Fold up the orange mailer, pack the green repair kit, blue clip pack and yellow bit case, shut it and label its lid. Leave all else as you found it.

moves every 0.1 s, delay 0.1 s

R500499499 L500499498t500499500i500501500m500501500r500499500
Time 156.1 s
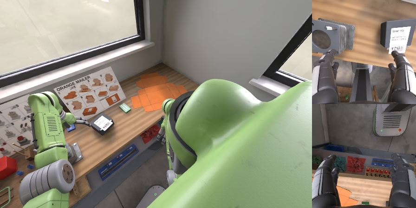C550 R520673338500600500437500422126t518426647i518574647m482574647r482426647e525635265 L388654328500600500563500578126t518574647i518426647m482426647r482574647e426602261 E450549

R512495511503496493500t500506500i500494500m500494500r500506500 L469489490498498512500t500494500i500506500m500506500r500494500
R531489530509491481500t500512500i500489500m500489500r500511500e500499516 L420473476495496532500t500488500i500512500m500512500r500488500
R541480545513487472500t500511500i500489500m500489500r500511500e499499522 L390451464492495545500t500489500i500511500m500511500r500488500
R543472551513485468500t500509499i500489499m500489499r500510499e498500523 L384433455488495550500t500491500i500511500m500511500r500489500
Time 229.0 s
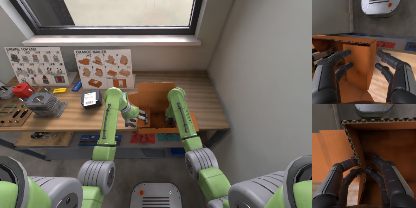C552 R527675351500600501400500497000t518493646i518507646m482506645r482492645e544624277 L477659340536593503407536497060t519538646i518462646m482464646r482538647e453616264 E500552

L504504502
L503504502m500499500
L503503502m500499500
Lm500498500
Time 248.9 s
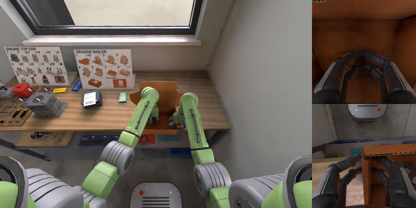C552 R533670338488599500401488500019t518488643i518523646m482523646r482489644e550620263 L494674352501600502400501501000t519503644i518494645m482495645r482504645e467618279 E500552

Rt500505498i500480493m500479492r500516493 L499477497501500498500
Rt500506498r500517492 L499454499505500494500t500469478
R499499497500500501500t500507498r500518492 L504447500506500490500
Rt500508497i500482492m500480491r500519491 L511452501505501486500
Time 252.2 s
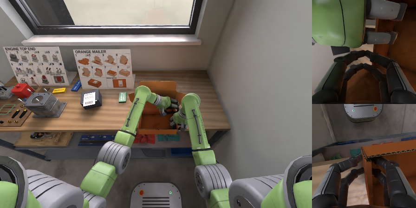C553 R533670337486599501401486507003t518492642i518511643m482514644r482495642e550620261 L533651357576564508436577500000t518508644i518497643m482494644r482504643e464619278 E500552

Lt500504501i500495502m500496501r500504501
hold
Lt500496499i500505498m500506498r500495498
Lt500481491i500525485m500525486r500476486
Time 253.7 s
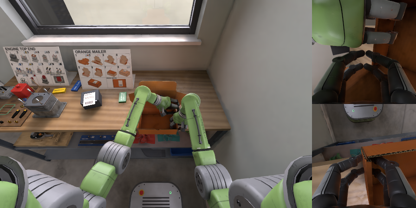C553 R533670337486599501401486507003t518492642i518511643m482514644r482495643e550620261 L533651357576564508436577500000t518509643i518497643m482493643r482505642e464619278 E500552

Ri500464476r500538470 Lt500476484i500532474m500533475r500468475
Lt500483490i500524483m500525484r500476484
Lt500489494i500516490m500516491r500484491
Lt500496498i500507496m500507497r500493497
Lt500503501i500498501m500498501r500503501
Lt500506502i500494503m500494503r500507503
hold
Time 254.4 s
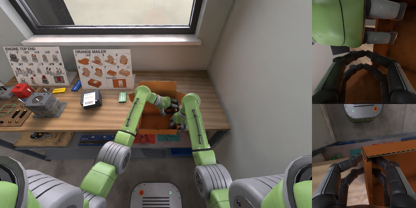C553 R533670337486599501401486507003t518492642i518511643m482514644r482495642e550620261 L533651357576564508436577500000t518510643i518496643m482492643r482506642e464619278 E500552

Lt500494497i500509496m500509496r500491496
Lt500478488i500529480m500529481r500471481
Lt500469480i500540466m500540467r500460467
Lt500476485i500532474m500532475r500468475
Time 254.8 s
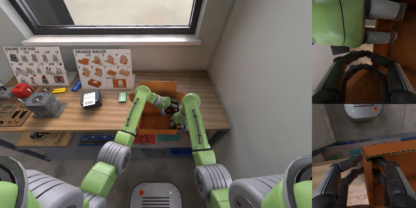C553 R533670337486599501401486507003t518492642i518511643m482514644r482495642e550620261 L533651357576564508436577500000t518507642i518498642m482494641r482504641e464619278 E500552

Lt500483490i500524483m500524484r500476484
L499501499t500490494i500516490m500516491r500484491
L499505500500499500500t500497498i500507496m500507497r500493497
L499510500500498500500t500504501i500498501m500498502r500503502
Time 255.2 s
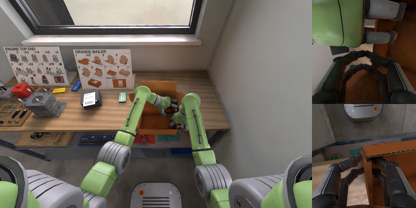C553 R533670337486599501401486507003t518492642i518511643m482514644r482495642e550620261 L532652357576564508436577500000t518507642i518497642m482494641r482504641e463619278 E500552

L499514500t500506502i500494503m500494503r500507503
L498515499
L497518499t500499500i500506497m500507497r500493497
Rt501516491i500473485m500469482r500529481 L496522499t500488494i500527482m500528483r500475485
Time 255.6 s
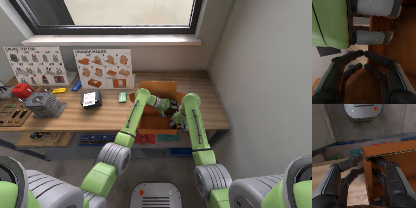C553 R533671337486599501401486507003t518492642i518511643m482514644r482495643e550620261 L532656358577564509436577499000t519505640i518492645m482489644r482506642e463620278 E500552

Rt500505498i500491497m500490497r500510496 L496525499t500481488i500541466m500541468r500465473
Rt500499500i500500499m500501500r500500501 L497525498t499485491i500543465m500541468
Rt500499500i500501500r500499500 L499521497t499488495i500543468m500540471r500470479
Rt500499499i500501499m500501499r500499499 Lt499492497i500541473m500537476r500475484
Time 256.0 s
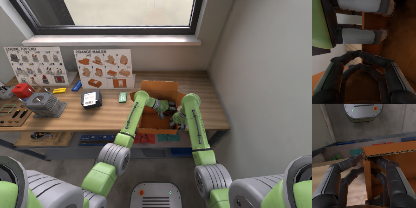C552 R533670338486599501401486507007t518490643i518513644m482516645r482493644e550620262 L531660359578562510437578499000t519495635i518489645m482490643r482499638e463622279 E500552

Rt500498500i500501500m500501500r500499499 L498519497t500492498i500540475m500536478r500475485
Rt500494501i500505500m500505500r500493500 L497519497t500493498i500540475m500536478r500477485
Rt500491502i500507501m500506501r500486501 L497519497t500496500i500536480m500531483r500481490
Rt500492503i500506502r500487503 L497519497t500499501i500532483m500528486r500485492
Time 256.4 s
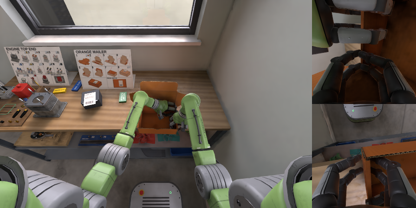C552 R533670338486599501401486507014t518486643i518516644m482519645r482489644e550620262 L530660359578562510438578499000t519494637i518488646m482489645r482498640e463622279 E500552

Rt500494503i500505502m500503502 Lt500503503i500527488m500523490r500490496
Lt500507505i500522492m500517494r500496499
Rt500498501 Lt500510507i500516495m500511497r500501502
Lt499511507i500515496m500510497r500502503
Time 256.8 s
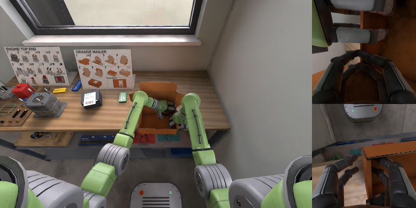C552 R533670338486599501401486507028t518478647i518522646m482523647r482478646e550620262 L529660359578562510438578499000t519494637i518486647m482489646r482498641e462622279 E500552

Rt500499500r500499500
hold
R501501502i500501500
R502501503
hold
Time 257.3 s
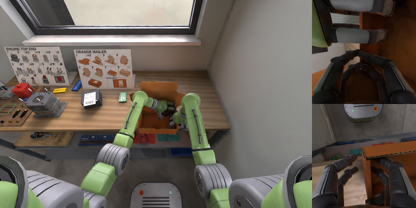C552 R533670338486599501401486507029t518477647i518523646m482523647r482477646e550620262 L529660359578562510438578499000t518494638i518485648m482488647r482498642e462622279 E500552

R501501502
hold
hold
L502492497
R501498502500500501500 L499469497499500505500
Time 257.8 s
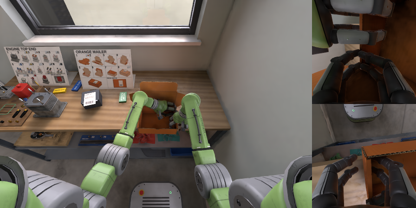C552 R533670338486599501401486507030t518477647i518523646m482523647r482477646e550620263 L529660359578562510438578499000t518495638i518486648m482488647r482499642e462622279 E500552

R501483501500496502500 L484469496501501514500m500510496
R502466499501493503500t500497500i500503500m500503500r500497500 L463483491502502524500t500502502i500512494m500510496r500495498
R504453501501495503500t500492500i500508500m500508500r500492500e502480510 L452495488502502529500t500500501i500513493m500511495r500494497e499490498
R510450505t500487500i500513500m500514500r500487500e501488510 L451498489502501530500i500514493m500512495r500492496e502489498
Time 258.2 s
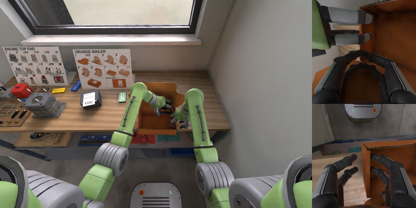C553 R534661338483599501401483501033t518475647i518525646m482524647r482476646e550617261 L518651355560579509420561500000t518502642i518492648m482491646r482503645e462617276 E500552

R526461515499499502500t500486500i500514500m500514500r500486500e507481524 L454503491501501530500t500499500i500516492m500513494r500491495e502493500
R542477524499500503500 L458510491500501529500t500498500i500517491m500515493r500489495
R551485527499500503500 L469523492499501526500t500500501i500514493m500511495r500493497
R552488527500500503500 L480536492497500522500t500506503i500506497m500504498r500500501
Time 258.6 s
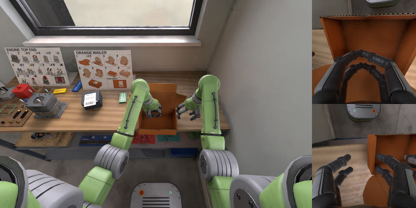C553 R549647347478598500402478500063t518460647i518539646m482539647r482461647e555609274 L498658351520598509402520502000t518501642i518492648m482492646r482503645e463617274 E500552

R545488531501500504500 L488542494495499518500m500503499r500501500
R534491538501500505500e521480540 L491544496494499513500i500505497r500500499
R520495548501501505500e519477546 L495537498496500507500
R507498553501501505500e515482549 L498528498i500504498r500498499e502506502
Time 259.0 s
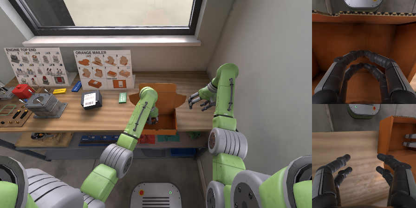C553 R563644361472596499404472500063t518460647i518540646m482539647r482461646e562602286 L493674349501600501400501500000t518507645i518494647m482492646r482506645e465619276 E500552

R492499543501500504500 L498516498
R480500528502501503500 L497516497t500488494i500519490m500519489r500480489
R469502512 Lt500485493i500523487m500523487r500476487
R466502499501501502500 Lt500484492i500524486m500524486r500476486
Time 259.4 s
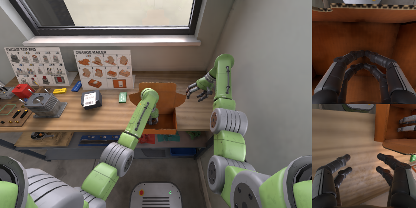C552 R559643377465594499406465500063t518460647i518540646m482539647r482461646e565595303 L493676350501600502400501501000t518507644i518496644m482494644r482504644e466619278 E500552

R475503479501500509500 Lt500484493i500524487r500476486
R488504463501500516500 Lt500483492i500525485m500525485r500475485
R495505460500500513500 Lt500482491i500527484m500527484r500474484
R495505467 Li500528483m500528483r500473483
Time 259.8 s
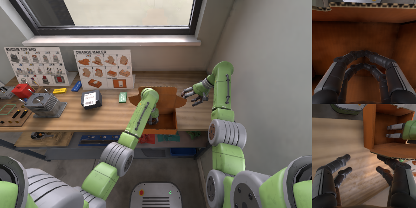C552 R550644365452587501413451500063t518460647i518539646m482539647r482460646e563601290 L493675351501600502400501501000t519506643i518496644m482494644r482504644e466619278 E500552

R491505474499499502500 Lt500481490i500529482m500529482r500472482
R488506480 Lt500480490i500530482m500530482r500471482
R487504486i500502500 Lt500479489i500531480m500531480r500470480
R487503490e495509490 Li500532479m500532479r500469479e498506495
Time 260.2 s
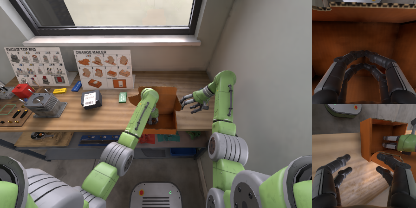C552 R547646356450587501413450500063t518460647i518539646m482539647r482460646e561603283 L493675351501600502400501501000t519506644i518496644m482494644r482504644e466619278 E500552

R488503489502499500500 Lt500478488i500533478m500533478r500468478
R489503488505500500500 Lt500477487i500534477m500534477r500467477
R485499493508500500500i500503501 Li500535476r500466476
R480497501509499500500i500501500 Lt500476486i500536475m500536475r500466475
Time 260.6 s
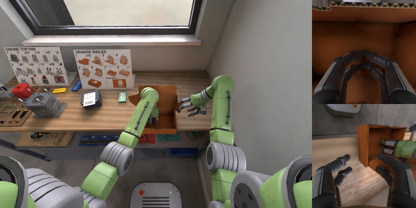C552 R543646351450586505413450498064t518460647i518540646m482537647r482460646e558607276 L493675351501600501400501501000t519506644i518496644m482494644r482503644e466618278 E500552

R477496510509499500500i500499500m500504500 Lt500475485i500536474m500536474r500465474
R478497517509500500500m500505500 Li500537473m500537473r500464473
R480498521510500500500m500506500 Lt500474484i500538472m500538472r500463472
R483500523510500500500m500507500 Li500539471m500539471r500463471
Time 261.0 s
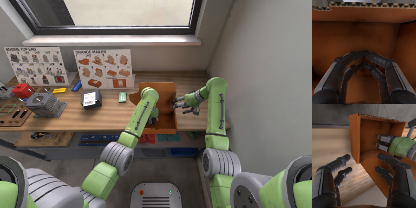C552 R534644356450585517414451491064t518460647i518540647m482536647r482460646e556611272 L493675351501600502400501501000t519505643i518496644m482494644r482503644e466618278 E500552

R486501524509500500500m500508500 Lt500473483i500540470m500540470r500462470
R489502523507500500500 Lt500472482i500540469m500540469r500461469
R493502515504500499500m500506500 Li500541467m500541467r500460467
Lt500471480i500542466r500460466
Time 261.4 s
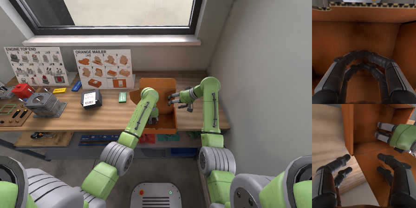C552 R529645366450582526414452484064t518460647i518540647m482542646r482460646e554615276 L493675351501600502400501501000t519505643i518496644m482494644r482503644e466618278 E500552

R498500502501501500500 Lt500471481m500542467
Rm500501500
hold
R500500499499500500500
